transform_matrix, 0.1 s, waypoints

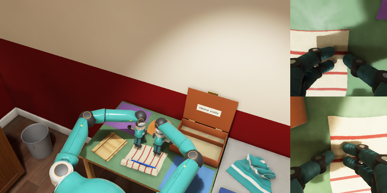R 583 -71 18, -4 0 -100, -100 0 4, 12, tips 0 -15 145, 12 14 147, -12 14 147. L 582 59 19, -4 0 -100, 100 0 -4, 12, tips 0 15 145, 12 -14 146, -12 -14 147. Base. Camera -341 -406 1336, 68 32 -66, 43 -90 0
right matrix: -0.004 -0.999 -0.045 0.583 -1.000 0.004 0.001 -0.071 -0.001 0.045 -0.999 0.018; gripper: 0.012; thumb: 0.000 -0.015 0.145; index: 0.012 0.014 0.147; middle: -0.012 0.014 0.147
left matrix: -0.004 0.999 -0.044 0.582 1.000 0.004 -0.004 0.059 -0.004 -0.044 -0.999 0.019; gripper: 0.012; thumb: 0.000 0.015 0.145; index: 0.012 -0.014 0.146; middle: -0.012 -0.014 0.147
base: 0.000 0.000 0.000

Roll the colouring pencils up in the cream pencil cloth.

right matrix: -0.004 -1.000 -0.030 0.583 -1.000 0.004 0.000 -0.070 0.000 0.030 -1.000 0.017; thumb: 0.000 -0.016 0.145
left matrix: -0.003 1.000 -0.028 0.582 1.000 0.003 -0.005 0.058 -0.005 -0.028 -1.000 0.017; thumb: 0.000 0.014 0.145; index: 0.012 -0.014 0.147; middle: -0.012 -0.013 0.147
